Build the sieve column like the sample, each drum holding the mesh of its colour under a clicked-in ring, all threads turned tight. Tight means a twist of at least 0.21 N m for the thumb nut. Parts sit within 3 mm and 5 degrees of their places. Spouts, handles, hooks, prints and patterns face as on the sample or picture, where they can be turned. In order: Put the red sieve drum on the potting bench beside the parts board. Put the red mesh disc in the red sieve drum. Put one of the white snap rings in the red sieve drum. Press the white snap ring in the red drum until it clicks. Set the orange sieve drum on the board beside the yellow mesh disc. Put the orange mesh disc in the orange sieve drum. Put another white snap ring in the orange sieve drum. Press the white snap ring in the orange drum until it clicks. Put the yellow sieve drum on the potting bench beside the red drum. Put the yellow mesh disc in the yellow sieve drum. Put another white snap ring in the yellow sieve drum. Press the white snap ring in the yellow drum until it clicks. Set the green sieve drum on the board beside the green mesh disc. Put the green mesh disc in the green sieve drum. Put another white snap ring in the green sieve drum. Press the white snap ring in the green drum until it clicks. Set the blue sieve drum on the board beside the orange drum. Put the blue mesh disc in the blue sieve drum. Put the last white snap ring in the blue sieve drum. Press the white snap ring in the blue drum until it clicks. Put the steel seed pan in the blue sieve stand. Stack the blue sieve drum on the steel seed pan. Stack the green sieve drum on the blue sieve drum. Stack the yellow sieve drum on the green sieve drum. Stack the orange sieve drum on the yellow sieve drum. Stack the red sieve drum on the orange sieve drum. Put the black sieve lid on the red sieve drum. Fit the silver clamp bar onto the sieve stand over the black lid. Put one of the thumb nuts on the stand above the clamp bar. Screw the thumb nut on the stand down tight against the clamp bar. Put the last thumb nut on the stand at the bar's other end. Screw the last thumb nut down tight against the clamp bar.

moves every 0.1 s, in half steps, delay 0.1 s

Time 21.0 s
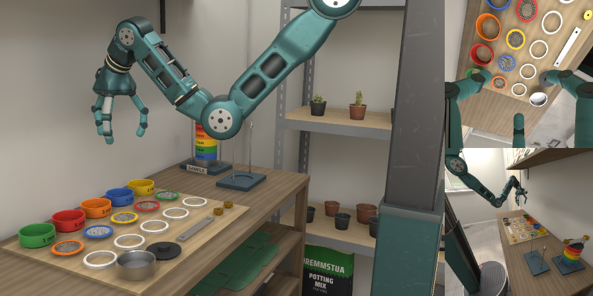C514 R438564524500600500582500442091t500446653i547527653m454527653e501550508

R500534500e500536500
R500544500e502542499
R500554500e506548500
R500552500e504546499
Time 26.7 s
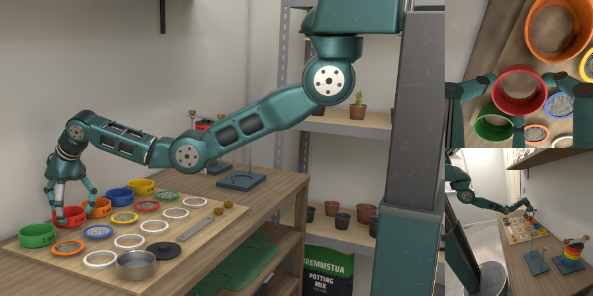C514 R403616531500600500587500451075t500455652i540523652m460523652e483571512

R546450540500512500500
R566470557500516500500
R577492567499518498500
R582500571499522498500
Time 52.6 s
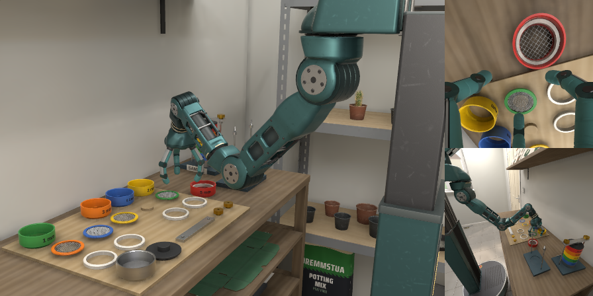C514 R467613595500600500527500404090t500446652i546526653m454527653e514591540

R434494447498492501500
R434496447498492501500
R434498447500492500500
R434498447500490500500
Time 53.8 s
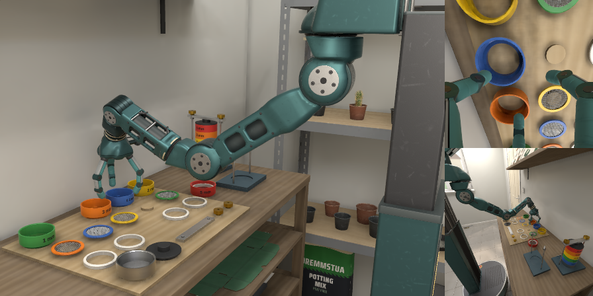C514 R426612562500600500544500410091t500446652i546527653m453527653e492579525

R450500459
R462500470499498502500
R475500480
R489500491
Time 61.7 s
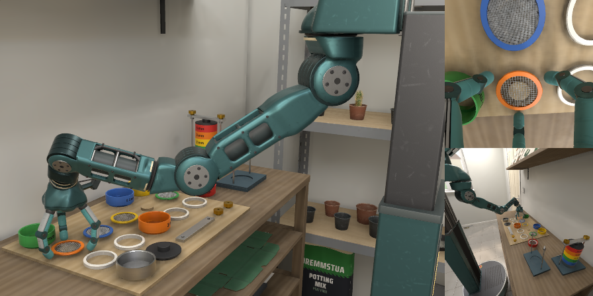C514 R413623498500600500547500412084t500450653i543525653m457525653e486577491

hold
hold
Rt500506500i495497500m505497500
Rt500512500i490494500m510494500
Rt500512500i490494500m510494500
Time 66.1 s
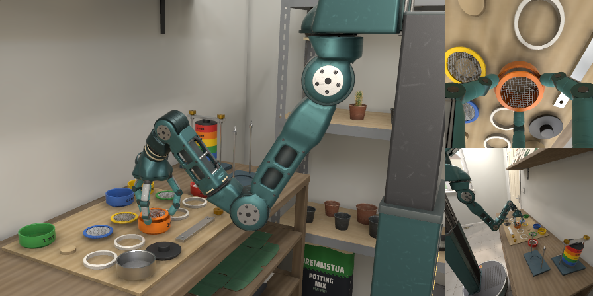C514 R458616530500600500576500434071t500458652i539522652m462522653e518604508

Rt500494500
Ri503502500
hold
R499498498
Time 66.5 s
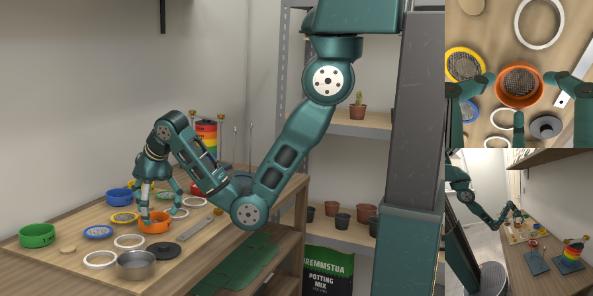C514 R458616530500600500576500434082t500452652i543525652m458525653e518604508

R497486497
R493476490
R485478471
R475484451500502500500
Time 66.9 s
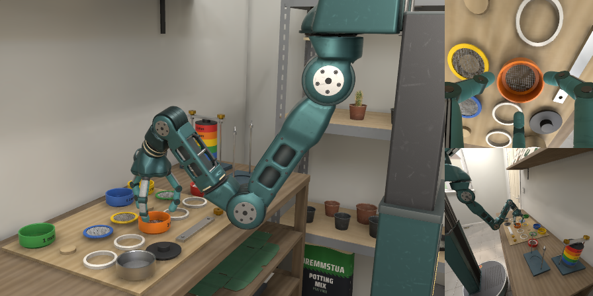C514 R457613528500600500575500434082t500451652i543525652m457525653e516603508

R465490431500504500500
R460496422500504500500
R462506430500504500500
R469518447
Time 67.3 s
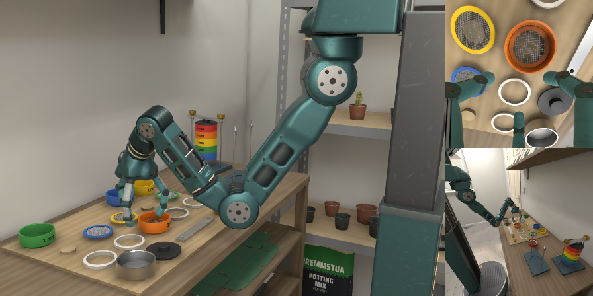C514 R449611514500600501574500433082t500451652i543525652m457525653e510600502

R482528468
R493530485498500501500
R499520496
hold
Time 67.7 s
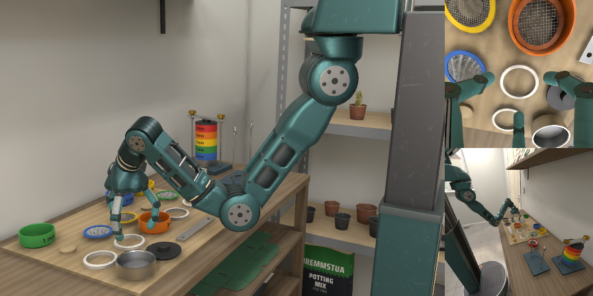C514 R446617508501600500573500432082t500451652i543525652m457525653e510600499

R500500500
hold
R500502500
R502512501
R502522501
R502526501
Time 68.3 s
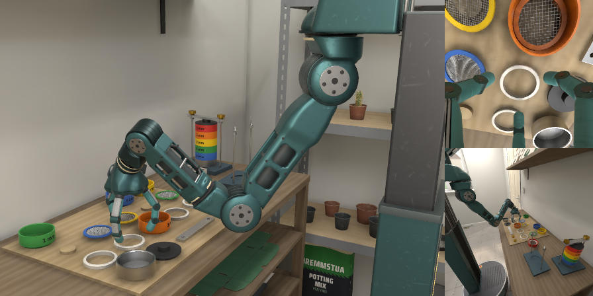C514 R446618508500600500573500432082t500451652i543525652m457525653e511601499

R500526500
R500524500
R500518500
hold
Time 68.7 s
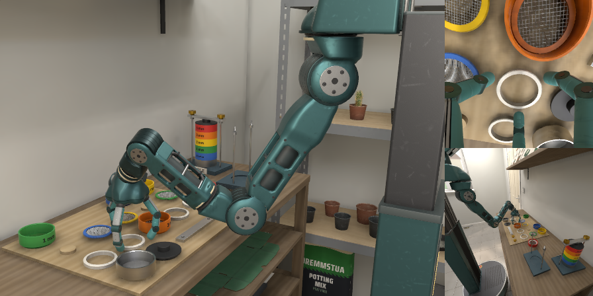C514 R446623508500600500573500432082t500451652i543525652m457525653e514602499

R500504500
hold
hold
Rt500506500i495497500m505497500
Rt500511500i490494500m510494500
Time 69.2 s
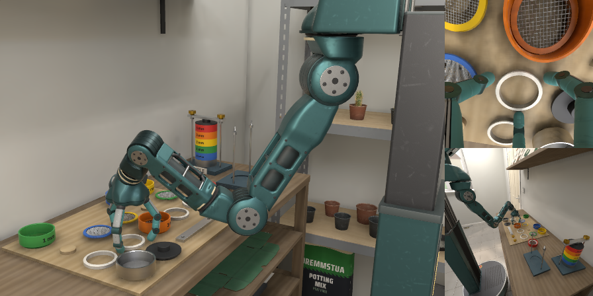C514 R446624508500600500573500432082t500451652i543525652m457525652e514602499

Rt500512500
Rt500511500i490494500m510494500
Rt500501500i498499500m502499500
Rt500504498i493496498m507496498
R501498502i492496498m508495498
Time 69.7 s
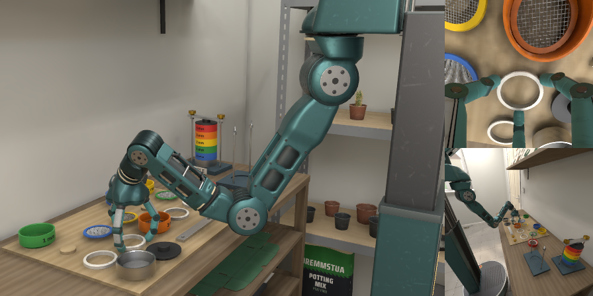C514 R446624508500600500573500432069t500460653i538522653m462522653e514602499

R501484502
R503464510t500505499
R510448520
R520448538500498500500
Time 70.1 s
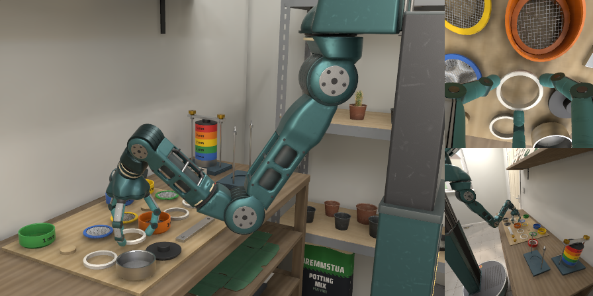C514 R447619510500600500573500432068t500460652i537521652m463522652e513602499

R532460557500496500500
R538478570500496500500
R539492572500496500500
R534498563
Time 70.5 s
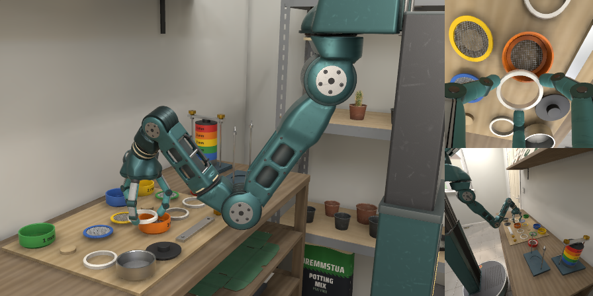C514 R453612522500600500575500434068t500460652i537521652m463522652e512601504

R526500544
R514500527
R505500511
hold
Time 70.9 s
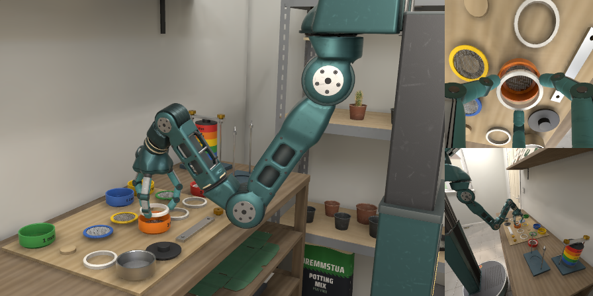C514 R458612530500600500575500434068t500460652i537521652m463522652e516603509

R500500500
hold
R500504500
R498514501
R498520501
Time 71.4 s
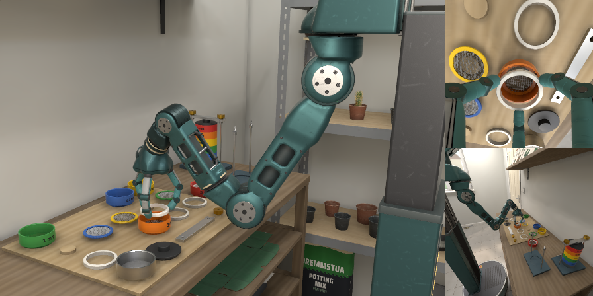C514 R458613530500600500575500434068t500460652i537521652m463522652e516603509

R498520501
R500514500
hold
hold
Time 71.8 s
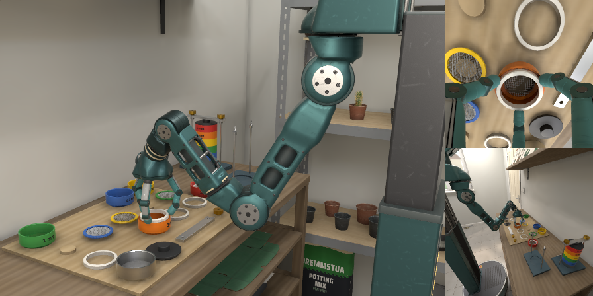C514 R458616530500600500575500434068t500460652i537521652m463522652e518604509

hold
Rt500502499i497498499m504498499
R500500500t500499500i499500500m501500500
Ri501500500m499501500
Rt500498500i501501500m498501500
Rt500498500i502501500m498501500
Rt500497500i503501500m498501500
Rt500496500
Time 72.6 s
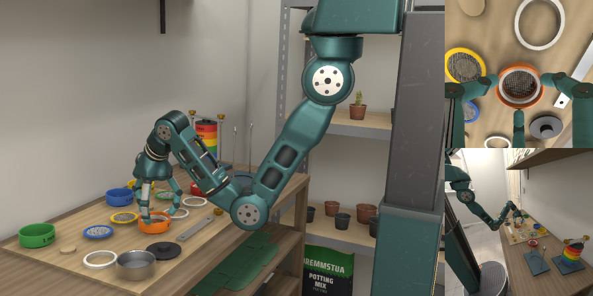C514 R458616530500600500575500434073t500457652i539522652m460523652e518604509

Rt500496500
hold
hold
R500498500
R500492500
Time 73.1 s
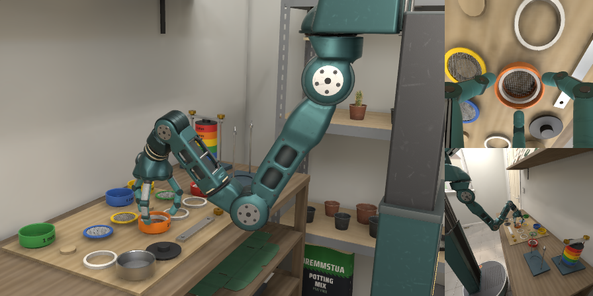C514 R458616530500600500575500434077t500453652i541523652m459523652e518604509

R500492500
hold
R500498500
hold
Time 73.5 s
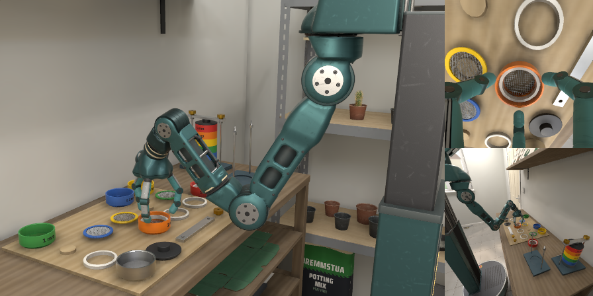C514 R458615530500600500575500434077t500453652i541523652m459523652e517604509

hold
R498500501t500505500i495497500m505497500
R497500503500502500500t500511500i490494500m510494500
R495500506500504500500t500512500i490494500m510494500
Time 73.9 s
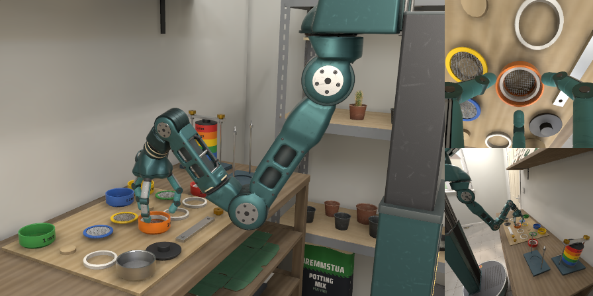C514 R458615530500600500575500434073t500455652i539522652m461522653e517603509

R496502507500506500500t500511500i490494500m511494500
R494502508500508500500t500504500i494497499m506497499
R494500508500510500500t500517494i477487490m523487490
R494498508500510500500t500503500i497498500m503499500
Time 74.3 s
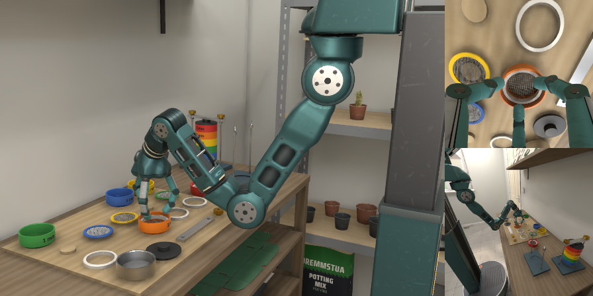C514 R457615532500600500572500431048t500467652i528516652m473516652e516603509

R494500508500508500500t500511497i487492495m513492495
R494500508500508500500t500521491i477487486m523486486
R496500507500510500500t500496502i506504503m493504503
R496500507500510500500m486508506
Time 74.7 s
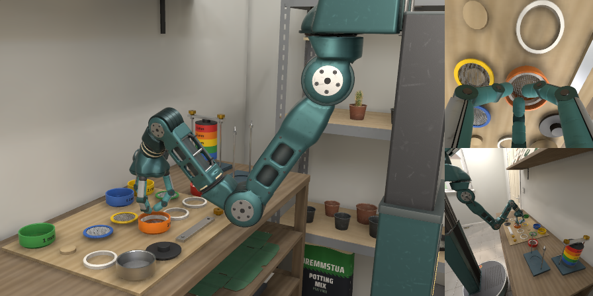C514 R455615534500600500567500426003t500487646i507504643m493504643e515602510

R494500508502510499500
R494500506502508499500
R494500506500506500500
R495500506500506500500
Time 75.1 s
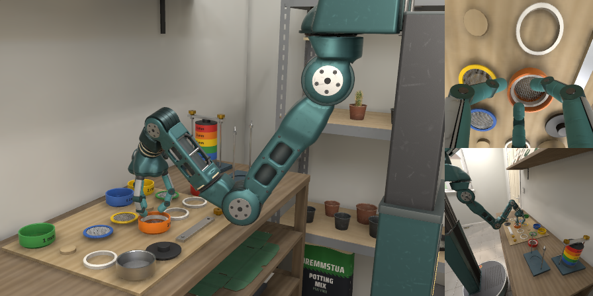C514 R454615535500600500562500422041t500471652i525514652m475514652e513601510

R497500505
R499506502
R500514500
R500518500
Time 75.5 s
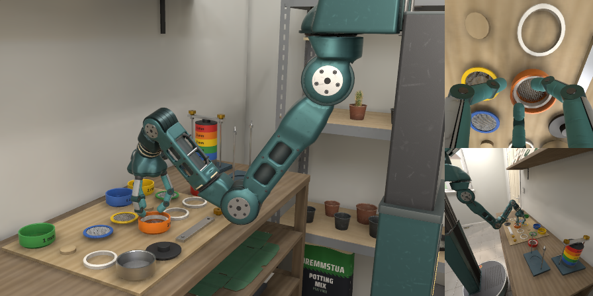C514 R454616536500600500561500421042t500470652i525515652m474515652e513601510

R500518500
R500518500
R500520500
R500526500
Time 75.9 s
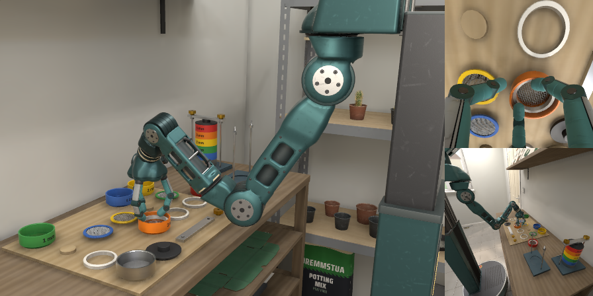C514 R454618536500600501561501421042t500470652i525515652m475515652e515602510

R500532500
R500536500
R500540500i502501502m499501502
R500540500m498501503
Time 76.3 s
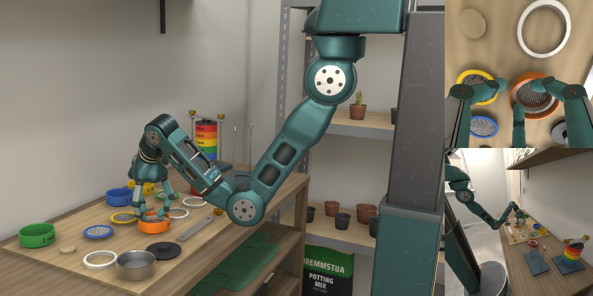C514 R454619536499600501561501421041t500470652i524514650m475514650e515602510

R500538500i503501503
R500528500i503502504m498501504
R501516502m497502504
R500504500
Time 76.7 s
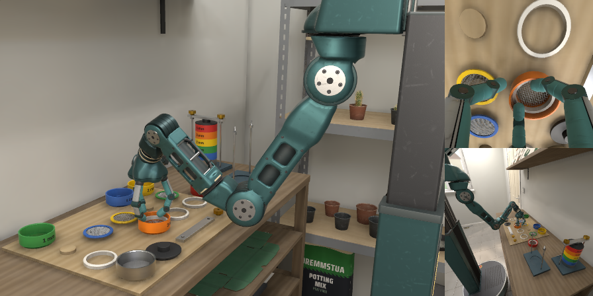C514 R454619536499600500561500421041t500470652i524514652m476514652e515602510

R502496499i504502503
R503488497
R505482496m496502502
R503478495i500500499m500500499
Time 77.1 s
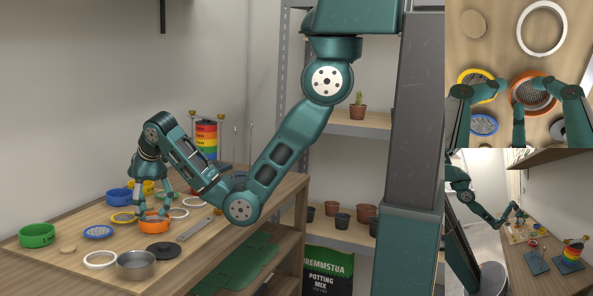C514 R454617535500600500561500421045t500470652i527516654m473515654e514602510

R503480495i498499498
R501488498m502499498
hold
hold
